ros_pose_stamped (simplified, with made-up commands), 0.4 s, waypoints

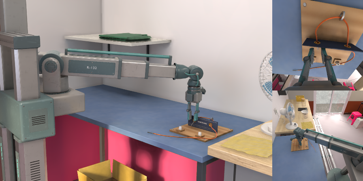R 650 -321 68, -2 0 -100, 32 -95 0, 22. Base. Camera -646 -1676 622, 56 80 -22, 82 -57 0
pose: {position: {x: 0.6501, y: -0.3211, z: 0.0680}, orientation: {x: -0.987, y: -0.163, z: 0.008, w: 0.000}}
gripper: {position: 0.0220}
base: {forward: 0.0000, left: 0.0000, turn_left: 0.000}

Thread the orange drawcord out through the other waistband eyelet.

pose: {position: {x: 0.6520, y: -0.3212, z: 0.0430}, orientation: {x: -0.986, y: -0.170, z: 0.000, w: -0.001}}
base: {forward: 0.0000, left: -0.0001, turn_left: 0.000}
